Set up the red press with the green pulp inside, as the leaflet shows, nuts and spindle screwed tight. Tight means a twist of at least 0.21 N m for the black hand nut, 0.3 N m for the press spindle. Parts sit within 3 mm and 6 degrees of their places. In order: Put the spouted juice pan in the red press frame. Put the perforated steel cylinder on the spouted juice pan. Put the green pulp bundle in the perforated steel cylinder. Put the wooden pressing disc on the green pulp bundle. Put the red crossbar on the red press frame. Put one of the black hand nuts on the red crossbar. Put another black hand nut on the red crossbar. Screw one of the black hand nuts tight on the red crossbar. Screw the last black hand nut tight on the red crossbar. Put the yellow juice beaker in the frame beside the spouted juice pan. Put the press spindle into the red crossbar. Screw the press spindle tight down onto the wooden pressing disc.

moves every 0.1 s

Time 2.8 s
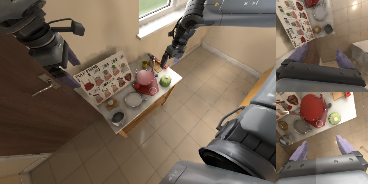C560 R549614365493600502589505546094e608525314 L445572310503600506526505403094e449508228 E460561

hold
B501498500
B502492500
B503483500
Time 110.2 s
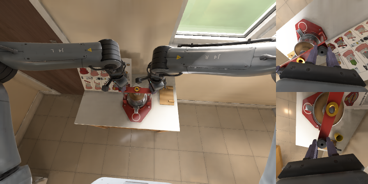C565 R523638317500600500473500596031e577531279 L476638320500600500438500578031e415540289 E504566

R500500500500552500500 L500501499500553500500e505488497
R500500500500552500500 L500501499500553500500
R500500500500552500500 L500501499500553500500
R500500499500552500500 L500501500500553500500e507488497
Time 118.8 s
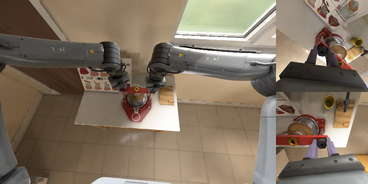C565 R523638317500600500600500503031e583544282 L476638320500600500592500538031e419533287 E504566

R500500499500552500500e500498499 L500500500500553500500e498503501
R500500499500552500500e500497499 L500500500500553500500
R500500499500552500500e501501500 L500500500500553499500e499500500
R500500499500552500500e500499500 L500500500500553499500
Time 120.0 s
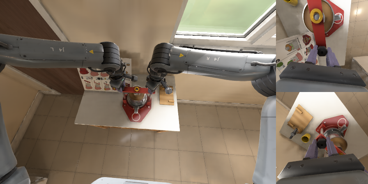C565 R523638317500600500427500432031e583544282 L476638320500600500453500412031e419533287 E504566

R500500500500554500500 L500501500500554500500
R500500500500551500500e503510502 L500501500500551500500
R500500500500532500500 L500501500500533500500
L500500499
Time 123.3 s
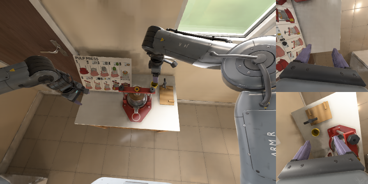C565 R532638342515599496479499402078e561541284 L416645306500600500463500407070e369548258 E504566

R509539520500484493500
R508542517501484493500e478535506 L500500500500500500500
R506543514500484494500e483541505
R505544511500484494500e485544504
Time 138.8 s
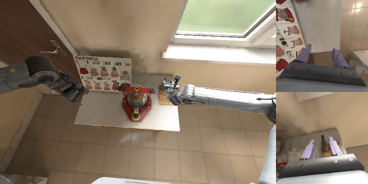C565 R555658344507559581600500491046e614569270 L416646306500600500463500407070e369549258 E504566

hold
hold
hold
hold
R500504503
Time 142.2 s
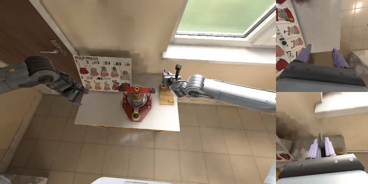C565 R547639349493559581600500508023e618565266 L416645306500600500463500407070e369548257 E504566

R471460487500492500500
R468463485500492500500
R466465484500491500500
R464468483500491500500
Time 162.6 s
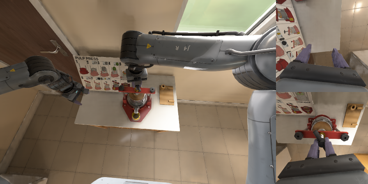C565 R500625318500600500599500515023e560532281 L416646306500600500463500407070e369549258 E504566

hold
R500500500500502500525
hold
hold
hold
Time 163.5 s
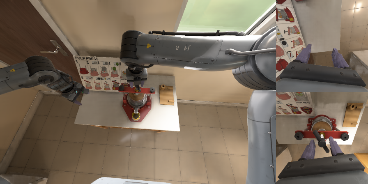C565 R500625318500600500599500513048e560532281 L416646306500600500463500407070e369549258 E504566

R501484500501500500540
R503481499502499500540
R512482498504497501540
R527485496506493502540e535483489
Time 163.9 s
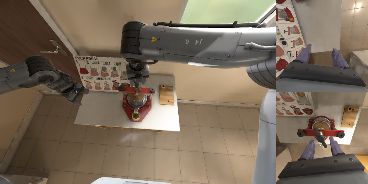C565 R501618318500600502599500515050e564527278 L416646306500600500463500407070e369549258 E504566

R539490494509491502536
R545494493510490502500
R547498492510490503500
R546500493511490504500
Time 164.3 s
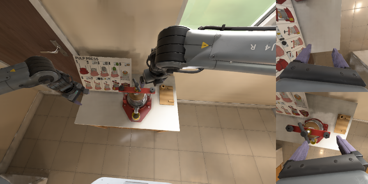C565 R521614315494598518595500530093e588523270 L416646306500600500463500407070e369549258 E504566

R547502494511490504500e559505471
R546503494510490504500e557509466
R542503494509490504500
R536503495508492503500
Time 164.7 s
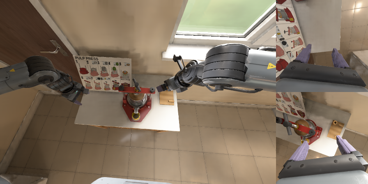C565 R541615312484593532589500545093e614527256 L416646306500600500463500407070e369549257 E504566

R527503497506494503500
R518502498503496502500
R509501499502498501500
hold
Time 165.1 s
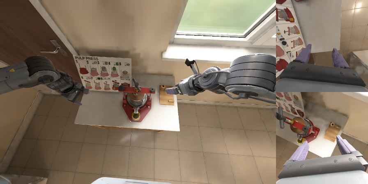C565 R550616311479590537586500551093e625533247 L416646306500600500463500407070e369549257 E504566

hold
hold
hold
hold
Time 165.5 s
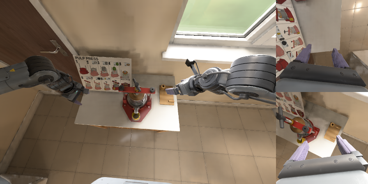C565 R550616311479590537586500551093e625533247 L416646306500600500463500407070e369548258 E504566

hold
hold
hold
hold
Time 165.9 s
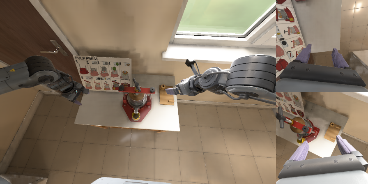C565 R550616311479591537586500551093e625533247 L416646306500600500463500407070e369548258 E504566

done
